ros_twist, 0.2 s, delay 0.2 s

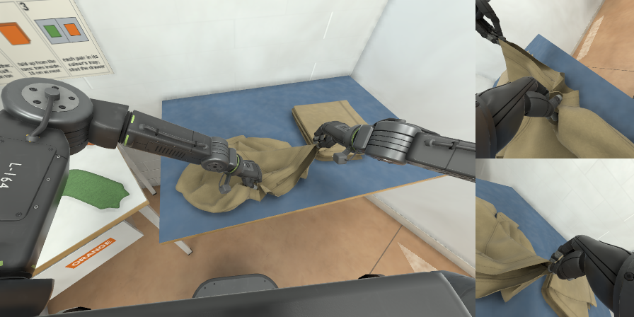R 464 -281 163, 23 4 -97, 96 17 23, 0, tips 13 40 103, 18 50 105, 3 41 106, -11 39 102, -23 40 92. L 419 -76 36, 0 0 -100, -14 99 0, 0, tips 26 -53 95, 13 -51 104, 5 -28 99, -11 -41 103, -23 -72 92. Base. Head -5 52. Camera 128 -9 570, 60 -5 -79, -9 -100 0

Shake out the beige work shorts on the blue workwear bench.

right_twist: {linear: {x: -0.012, y: -0.017, z: -0.016}, angular: {x: 0.02, y: 0.02, z: 0.00}}
right_gripper: {position: 0.000}
right_thumb: {thumb_x: 0.000, thumb_y: 0.000, thumb_z: 0.000}
right_index: {index_x: 0.000, index_y: 0.000, index_z: 0.000}
right_middle: {middle_x: 0.000, middle_y: 0.000, middle_z: 0.000}
right_ring: {ring_x: 0.000, ring_y: 0.000, ring_z: 0.000}
right_little: {little_x: 0.000, little_y: 0.000, little_z: 0.000}
left_twist: {linear: {x: -0.008, y: -0.033, z: -0.009}, angular: {x: 0.00, y: 0.00, z: 0.00}}
left_gripper: {position: 0.000}
left_thumb: {thumb_x: 0.000, thumb_y: 0.000, thumb_z: 0.000}
left_index: {index_x: 0.000, index_y: 0.000, index_z: 0.000}
left_middle: {middle_x: 0.000, middle_y: 0.000, middle_z: 0.000}
left_ring: {ring_x: 0.000, ring_y: 0.000, ring_z: 0.000}
left_little: {little_x: 0.000, little_y: 0.000, little_z: 0.000}
cmd_vel: {linear: {x: 0.000, y: 0.000}, angular: {z: 0.00}}
head: {pan: 0.00, tilt: 0.00}
